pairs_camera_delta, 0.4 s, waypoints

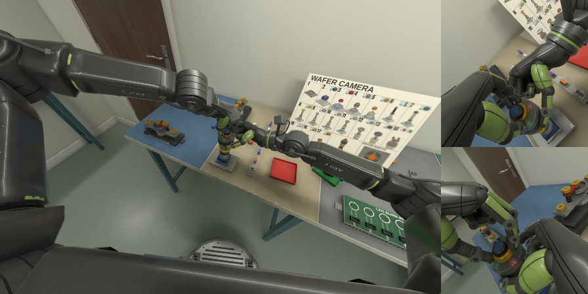R 24 -32 536, -91 34 23, -12 -76 63, 35, tips 14 12 125, 14 80 125, 6 45 65, -10 42 58, -22 41 52. L 21 -52 506, 1 63 78, -66 59 -46, 25, tips 14 -28 124, 23 -68 125, 5 -68 125, -10 -42 56, -22 -42 51. Base. Head 6 50. Camera 543, 0 -63 -77

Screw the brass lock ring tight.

R: position x=-1 y=+0 z=-1 rotation rx=-0.1 ry=-0.2 rz=+0.0 grip=-15 thumb thumb_x=+3 thumb_y=+9 thumb_z=+0 index index_x=+1 index_y=-6 index_z=+0 middle middle_x=+0 middle_y=+0 middle_z=-1 ring ring_x=-1 ring_y=+1 ring_z=-1 little little_x=+0 little_y=+0 little_z=+1 | L: position x=+2 y=-1 z=-1 rotation rx=+0.4 ry=+4.8 rz=+5.1 grip=-15 thumb thumb_x=+2 thumb_y=-19 thumb_z=-6 index index_x=-1 index_y=+10 index_z=-2 middle middle_x=+0 middle_y=+8 middle_z=-3 ring ring_x=+0 ring_y=-1 ring_z=+0 little little_x=+1 little_y=+1 little_z=+1 | base forward=+0 left=+0 turn_left=+0.0
